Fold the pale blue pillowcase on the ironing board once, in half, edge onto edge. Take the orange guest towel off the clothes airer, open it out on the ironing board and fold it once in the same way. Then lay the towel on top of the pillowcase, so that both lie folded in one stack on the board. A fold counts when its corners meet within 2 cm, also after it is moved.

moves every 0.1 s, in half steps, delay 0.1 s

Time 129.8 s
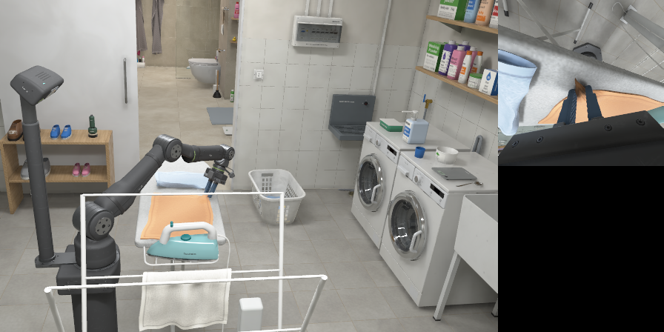C524 R467764751467587463575500434015

R500500500500500500493
R500500500500500500493
hold
R500500500500500500495
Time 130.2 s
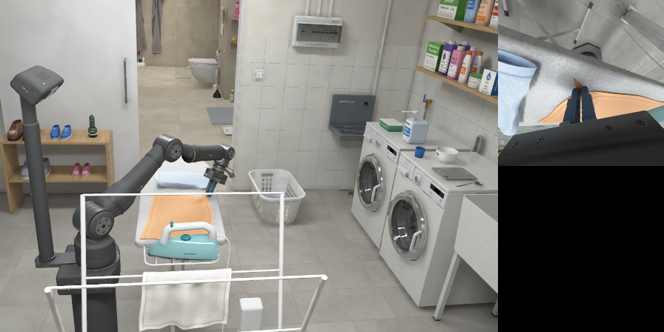C524 R467764751467587463575500434007

hold
hold
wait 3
R500472489
R500440475
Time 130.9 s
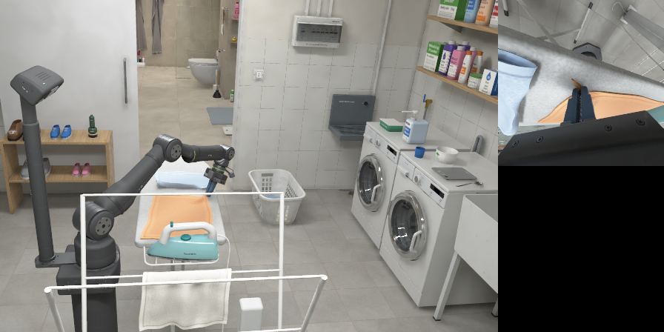C524 R467764751467587462575500434004

R502418462504496501500
R502416453507490501500
R503418443516478502500
R504424438521468502500
